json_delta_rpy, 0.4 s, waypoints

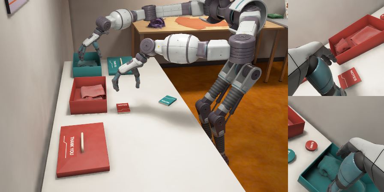R 945 -314 129, -3 -1 -100, 100 6 -3, 117, tips 21 -11 153, 30 126 155, 6 128 155. L 841 259 147, 0 0 -100, -99 12 0, 93, tips 21 -1 153, 30 -114 155, 6 -115 155. Base. Camera 1206 1530 789, -30 -83 -47, -94 33 2

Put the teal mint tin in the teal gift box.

{"right": {"position": {"x": -2.2, "y": 79.6, "z": 4.8}, "rotation": {"roll": -0.1, "pitch": -1.5, "yaw": -7.6}, "grip": 0.89, "thumb": {"thumb_x": 0.0, "thumb_y": 5.0, "thumb_z": 1.0}, "index": {"index_x": 0.1, "index_y": -2.7, "index_z": 0.4}, "middle": {"middle_x": 0.0, "middle_y": -5.4, "middle_z": 0.0}}, "left": {"position": {"x": 0.1, "y": -0.3, "z": 0.3}, "thumb": {"thumb_x": 0.4, "thumb_y": 0.2, "thumb_z": 0.0}, "index": {"index_x": -0.1, "index_y": 0.3, "index_z": 0.0}, "middle": {"middle_x": 0.0, "middle_y": -0.2, "middle_z": 0.0}}, "base": {"forward": 0.0, "left": 0.1, "turn_left": 0.0}}
